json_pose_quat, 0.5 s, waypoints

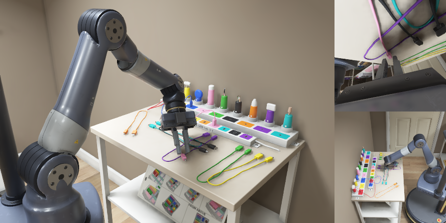R 447 89 30, -5 -64 -77, 100 -7 0, 18. Base. Camera 151 -653 481, 29 88 -37, 95 -31 0
{"arm": {"position": [0.447, 0.089, 0.030], "rotation": [0.232, 0.688, 0.640, -0.251], "gripper": 0.018}, "base": [0.000, 0.000, 0.000]}

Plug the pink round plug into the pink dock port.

{"arm": {"position": [0.447, 0.089, 0.017], "rotation": [0.233, 0.687, 0.642, -0.250]}}
